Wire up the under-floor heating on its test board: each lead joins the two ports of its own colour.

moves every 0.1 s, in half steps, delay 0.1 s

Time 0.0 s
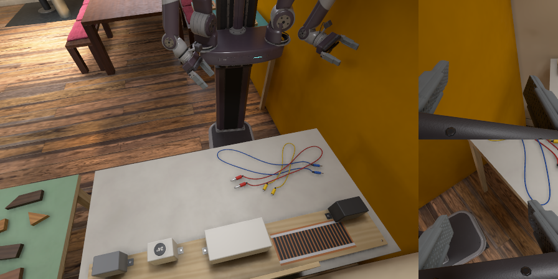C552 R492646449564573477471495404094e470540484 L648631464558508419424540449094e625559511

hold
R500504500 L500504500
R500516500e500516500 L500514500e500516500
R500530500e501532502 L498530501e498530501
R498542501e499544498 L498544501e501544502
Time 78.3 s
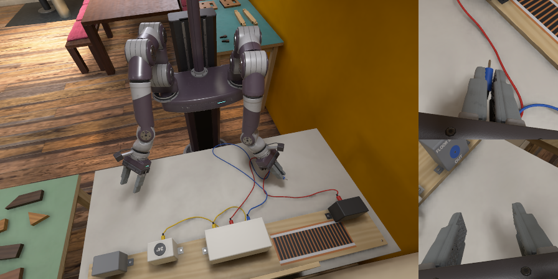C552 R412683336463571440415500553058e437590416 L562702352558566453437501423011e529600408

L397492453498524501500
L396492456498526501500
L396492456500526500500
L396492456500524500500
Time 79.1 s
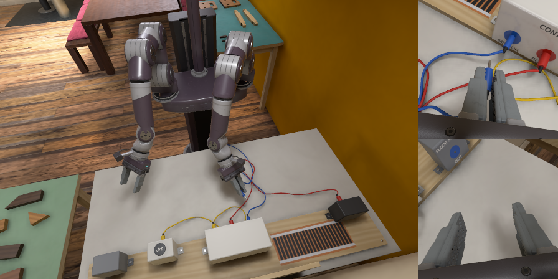C552 R412683336463571440415500553058e437590416 L518699333538567436414500450011e509603406

L396492456500524500500
L399492456500526500500
L403492455498526501500
L409494453498524501500
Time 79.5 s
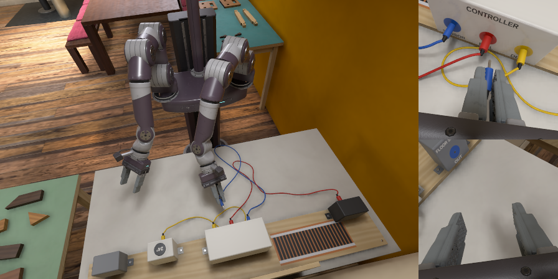C552 R412683336463571440415500553058e437590416 L499698325528567431407501464011e503606405

L427500450498520501500
L447506453498518501500
L464508462498514501500
L479504476
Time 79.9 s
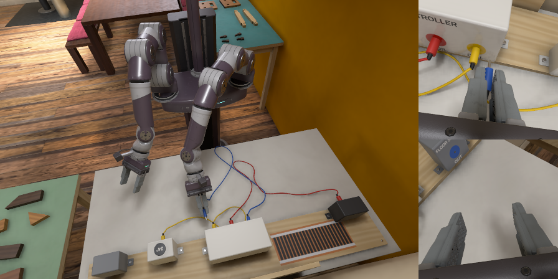C552 R412683336463571440415500552058e437590416 L484699315518566427403501477011e497612402

L493500488500504500500
L500498497
hold
L502498503498500501500
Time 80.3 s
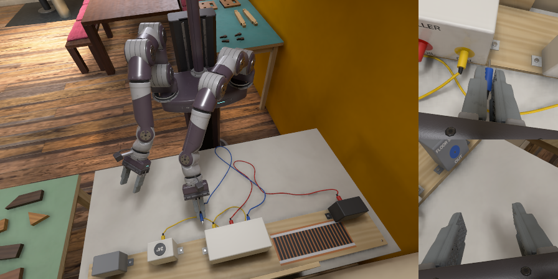C552 R412683336463571440415500552058e437590416 L482700312516567427402501480011e497615401

hold
hold
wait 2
L503498500
L504498502
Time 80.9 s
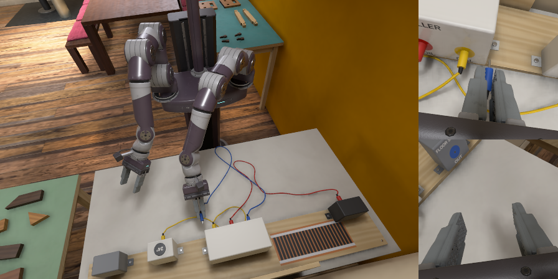C552 R412683336463571440415500552058e437590416 L482700312515566427402500480011e497615401

L504498502
hold
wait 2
B500498500
B500491500
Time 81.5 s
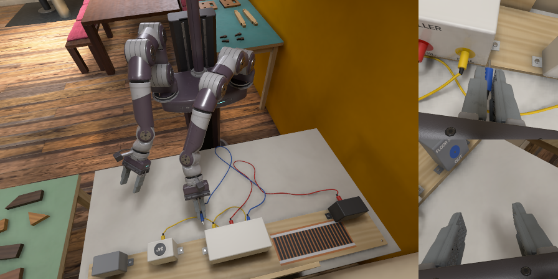C552 R412683336463571440415500552058e437590416 L482700312515566427402500480011e497615401

B500480500
B500469500
B500459500
B500451499
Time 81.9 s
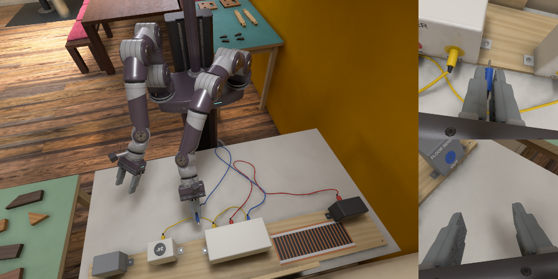C552 R406683334463570440415500553058e429590415 L476700311515566427402499480011e490615400

B500444499
B500439499
B500435500
B500433500
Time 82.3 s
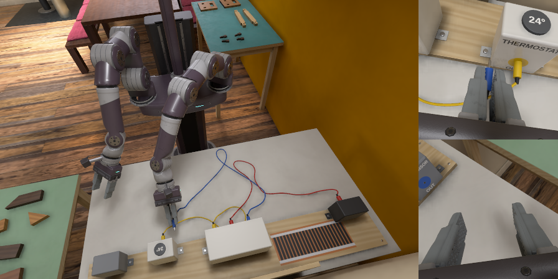C552 R382683330463571440415500553058e407590410 L452700306515566427402500480011e467615395

B499433499
B499434499
B500438500
B500443500
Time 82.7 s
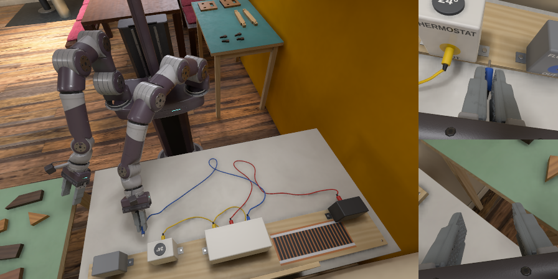C552 R353684325463571440415500553058e378590405 L424700301515566427402500480011e439615390

B500450499
B500458499
B500467500
B500477500
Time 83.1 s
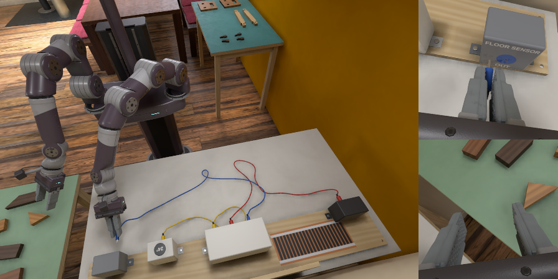C552 R330684320463571440415500553058e354590400 L400700296515566427402500480011e414615385

B500488500
hold
hold
hold
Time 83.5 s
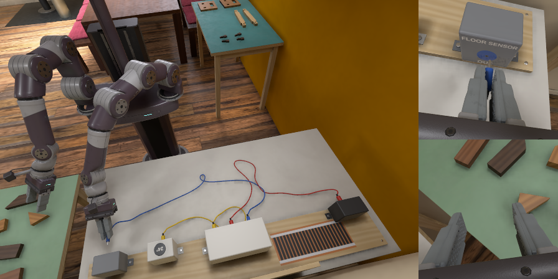C552 R326683319463571440415500553058e351590400 L396700295515566427402500480011e412615384

hold
hold
L500508497
L505520494500502500500
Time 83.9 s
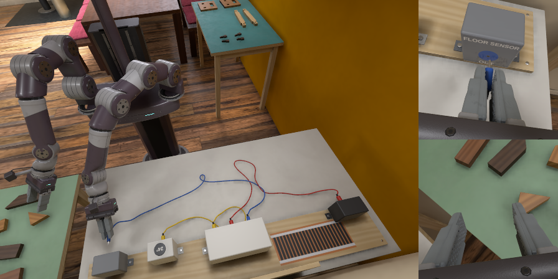C552 R326684319463571440415500553058e351590400 L396700295515566427402500480011e411616384

L506534488
L505542484500502500500
L504534482
L504518485498502501500
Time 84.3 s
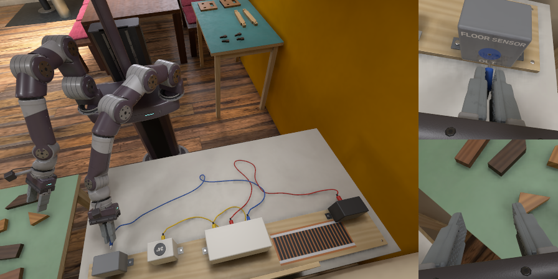C552 R326683319463571440415500553058e351590400 L397707292515567427402501481011e412623382

L504506485
L505500486
L504498489
L502498493
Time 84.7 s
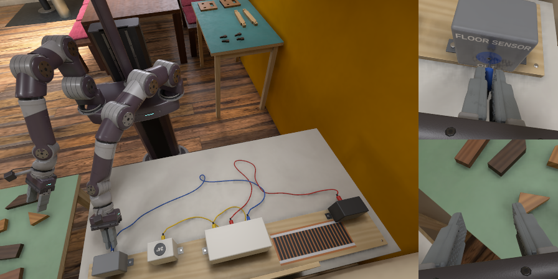C552 R326683319463571440415500553058e351590400 L397710289514566426402500482011e412627380

L501496494
hold
hold
L501494494
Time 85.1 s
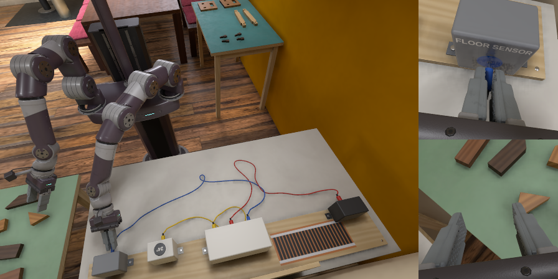C552 R326683319463571440415500553058e351590400 L398710288514567427402500481011e413628380

L503494488497502500500
L504492482
L504492479
L505492476494500499500
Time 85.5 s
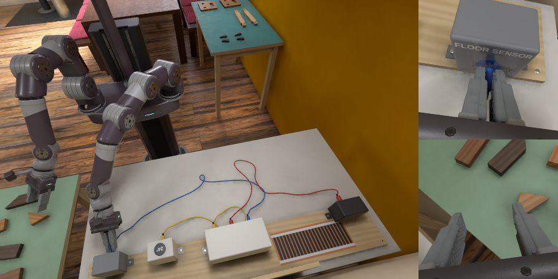C552 R326683319463571440415500553058e351590400 L398710286514567427402501482011e413629379

L504492472
L503492475
L504492472
hold
